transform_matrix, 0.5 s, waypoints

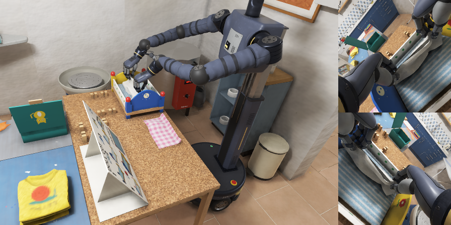R 608 -283 131, 2 0 -100, 91 41 2, 0, tips 16 45 125, 21 59 125, 4 56 127, -13 51 122, -28 54 110. L 581 -119 133, 2 0 -100, -99 10 -2, 0, tips 17 -38 123, 20 -55 125, 4 -50 126, -13 -47 122, -28 -49 109. Base. Camera 838 1069 859, -29 -76 -58, -95 28 11
right matrix: -0.408 0.913 0.016 0.608 0.913 0.408 0.004 -0.283 -0.003 0.017 -1.000 0.131; gripper: 0.000; thumb: 0.016 0.045 0.125; index: 0.021 0.059 0.125; middle: 0.004 0.056 0.127; ring: -0.013 0.051 0.122; little: -0.028 0.054 0.110
left matrix: -0.103 -0.995 0.017 0.581 -0.995 0.103 -0.001 -0.119 -0.001 -0.017 -1.000 0.133; gripper: 0.000; thumb: 0.017 -0.038 0.123; index: 0.020 -0.055 0.125; middle: 0.004 -0.050 0.126; ring: -0.013 -0.047 0.122; little: -0.028 -0.049 0.109
base: 0.000 0.000 0.000

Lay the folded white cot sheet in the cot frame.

right matrix: -0.408 0.913 0.014 0.553 0.913 0.408 0.005 -0.291 -0.002 0.015 -1.000 0.082; thumb: 0.017 0.066 0.116; index: 0.020 0.051 0.122; middle: 0.004 0.048 0.123
left matrix: -0.104 -0.994 0.014 0.527 -0.995 0.104 0.000 -0.127 -0.002 -0.014 -1.000 0.083; thumb: 0.017 -0.054 0.117; index: 0.020 -0.044 0.121; middle: 0.005 -0.041 0.122; ring: -0.013 -0.048 0.122
